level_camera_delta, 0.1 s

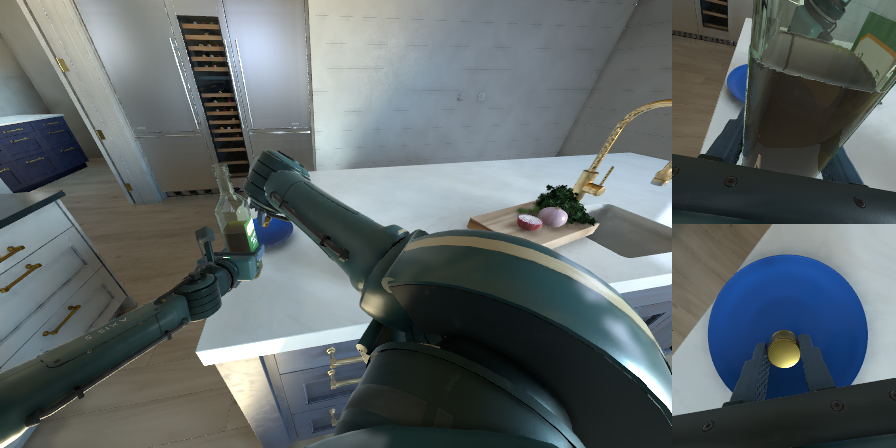R -244 406 654, -31 93 18, 46 -1 89, 31. L -227 363 445, 0 30 96, 100 0 0, 62. Camera 472, 0 54 84, 100 0 0

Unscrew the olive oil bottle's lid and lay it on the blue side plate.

R500517499500500500469 L500498499500500500490
